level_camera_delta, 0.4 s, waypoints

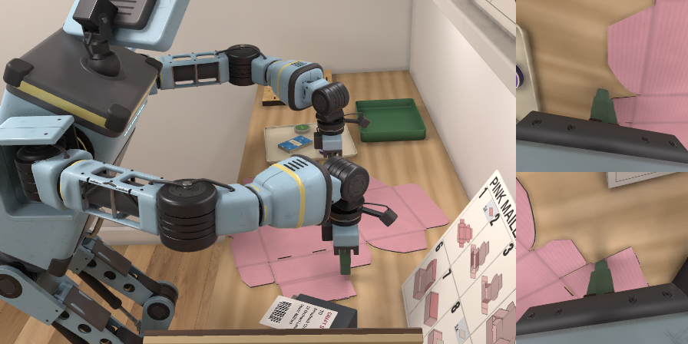R 116 738 913, 0 100 0, -8 0 -100, 0. L 136 736 1307, 1 100 0, -7 1 -100, 0. Base. Camera 764, -4 48 88, 100 8 0

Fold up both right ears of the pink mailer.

R473503530500500500500 L457502460 B500500500
